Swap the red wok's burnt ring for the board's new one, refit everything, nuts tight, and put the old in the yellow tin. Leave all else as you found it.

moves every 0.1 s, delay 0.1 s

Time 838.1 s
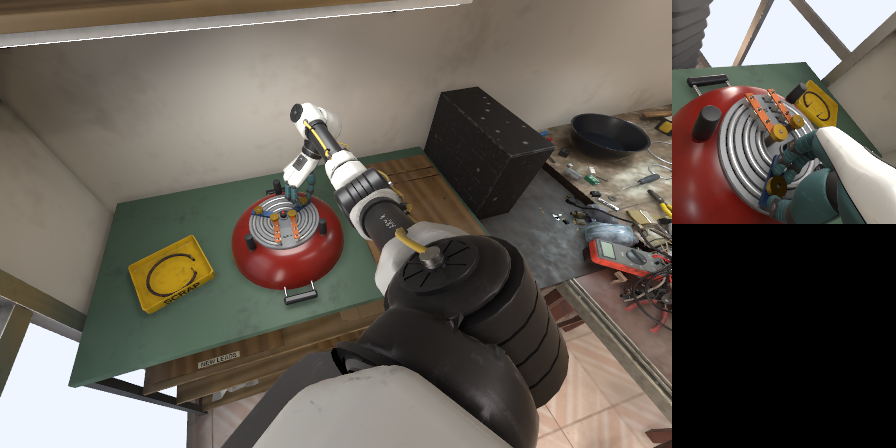C551 R475651394500600500424500435020t515527624i524563626m506561626r490540566l479539559e515594337 E449551

R502498499501515500500t501507499i499499499m500497499r500500499l500500499
R502498499500526500500t501510498i499498498m500495498r500500497l501500497
R501498498500537500500t501507498
R501498498500543500500t501508498i499496499m500494498r500500497l501500497
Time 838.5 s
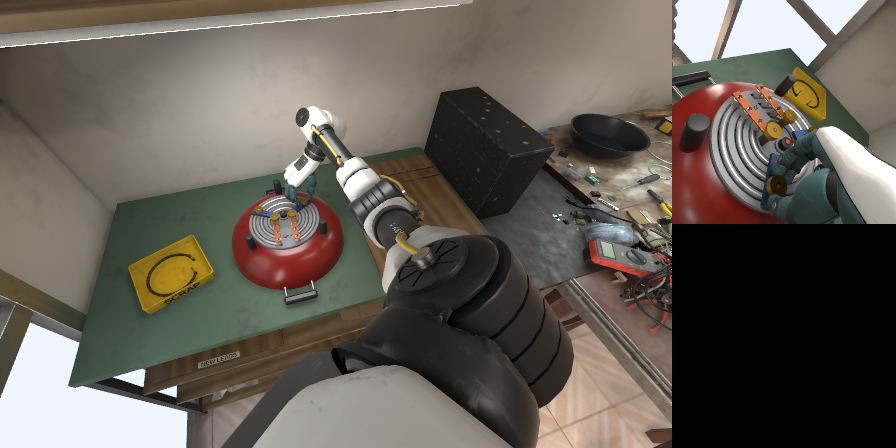C551 R475651394501600501409501458018t514530624i524563625m507562625r490540564l479539557e529601333 E449551

R501498497500544500500t501509498i499495499r500500497
R500498497500545501500t502510497m499493497l500500498
R500498497500546501500t503512497i499494498m499492496r499500497l500500498
R500498498500546501500i499494498m499491496l500501498
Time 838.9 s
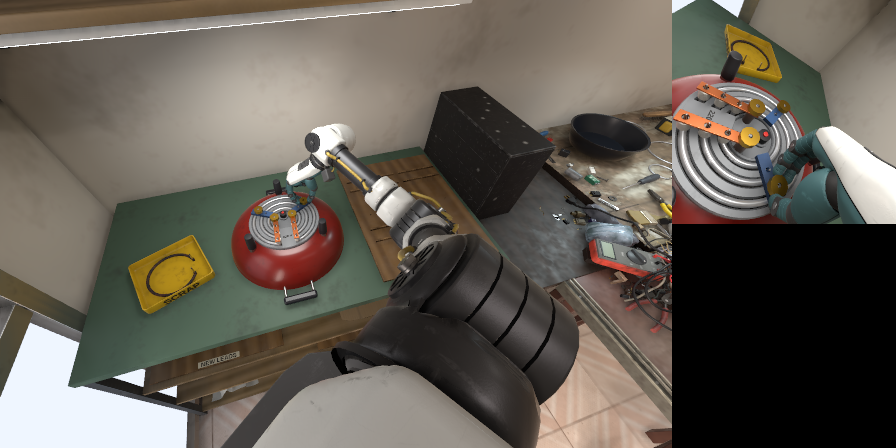C551 R475651394501600500402501518017t514530624i523563625m506562625r491540561l479539555e545606325 E449551

R499498498501547500500r500501497l500501498
R499498498501548500500m500492497l500501498
R499498498501550500500r500501498
R499498498500553500500
